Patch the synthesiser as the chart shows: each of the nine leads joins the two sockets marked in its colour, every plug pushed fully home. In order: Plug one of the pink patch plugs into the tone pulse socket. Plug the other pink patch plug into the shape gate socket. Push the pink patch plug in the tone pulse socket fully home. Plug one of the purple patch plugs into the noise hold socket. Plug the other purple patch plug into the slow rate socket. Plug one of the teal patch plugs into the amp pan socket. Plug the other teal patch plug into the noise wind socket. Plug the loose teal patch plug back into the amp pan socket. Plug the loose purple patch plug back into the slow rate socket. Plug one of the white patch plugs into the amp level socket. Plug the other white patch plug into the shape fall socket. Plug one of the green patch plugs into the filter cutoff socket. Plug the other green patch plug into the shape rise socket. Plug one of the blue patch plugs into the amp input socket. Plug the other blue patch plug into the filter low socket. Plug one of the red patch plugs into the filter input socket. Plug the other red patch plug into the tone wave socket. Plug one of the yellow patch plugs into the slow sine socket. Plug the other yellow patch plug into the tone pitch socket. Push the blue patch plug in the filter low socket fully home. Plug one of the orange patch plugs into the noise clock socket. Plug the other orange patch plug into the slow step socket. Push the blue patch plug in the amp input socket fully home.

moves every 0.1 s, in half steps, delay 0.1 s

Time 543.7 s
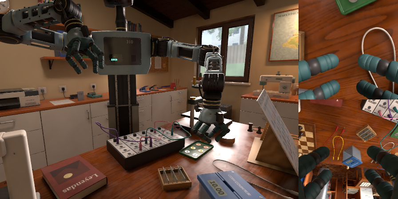C510 R453499389536590475556500583047t518468631i519532631m481532631r481468631e360460425 L558568391500600500594500534020t519518609i519482609m481482609r481518609e577485459

L498498500
hold
hold
L500500500
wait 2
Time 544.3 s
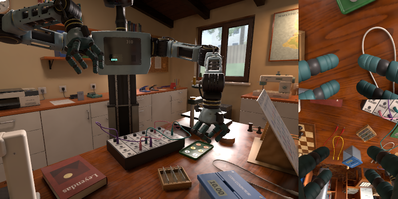C510 R453499389536590475556500583047t518468631i519532631m481532631r481468631e360460425 L558568390500600500594500534020t519518609i519482609m481482609r481518609e577485459

hold
L519532506500502500500
L539566511500504500500
L552590516500506500500
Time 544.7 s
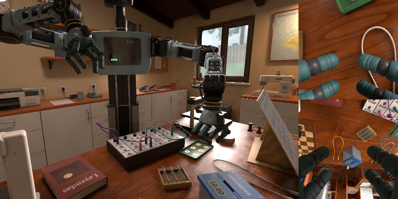C510 R452499389536590475556500583047t518468631i519532631m481532631r481468631e360460425 L559571390500600500594500533020t519518609i519482609m481482609r481518609e576485459

L549596514498506500500
L533588511
L517580509
L506568505
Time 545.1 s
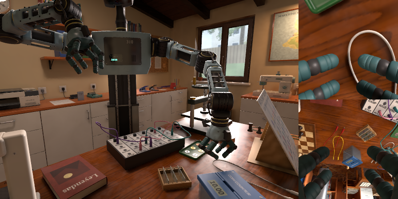C510 R453499389536590475556500583047t518468631i519532631m481532631r481468631e360460425 L567587392499600500595501530020t519518609i519482609m481482609r481518609e573492459

L500558504
L500544502
L498530500
hold
